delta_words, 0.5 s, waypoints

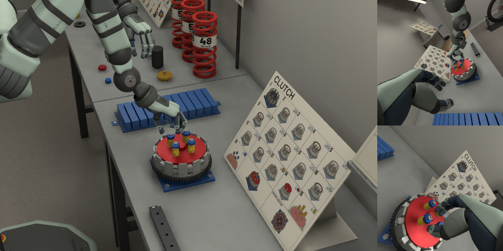R -60 913 1300, 5 100 -1, 100 -5 4, 31, tips 12 18 104, 20 61 105, 5 61 105, -9 34 56. L -153 801 1536, 4 96 -26, -76 20 62, 29, tips 13 -18 105, 20 -60 105, 5 -60 106, -8 -34 55. Base. Camera 1054, -1 57 82, 100 1 0

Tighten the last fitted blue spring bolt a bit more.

R right 3 up 60 near 89 ccw 34 tipleft 2 open 19t500491500i500509500m500509500r500500500 L near 2 tipaway 0 close 1t500500500i500500500m500500500r500500499 B500500500
